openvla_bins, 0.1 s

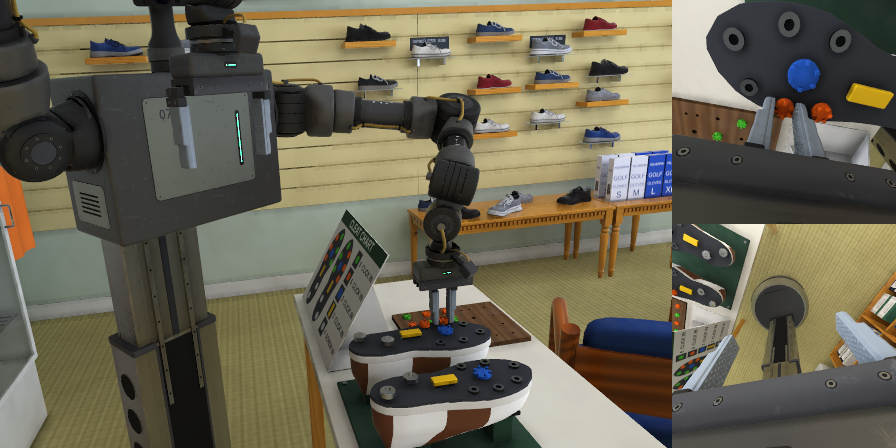R -140 -94 660, 5 96 28, -65 24 -72, 110. L 221 192 1054, 6 96 28, -98 10 -15, 21. Base. Camera 1442, -5 -96 -28

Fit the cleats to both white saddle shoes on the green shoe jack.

128 128 128 128 128 128 255 128 128 128 128 128 128 71 128 128 128
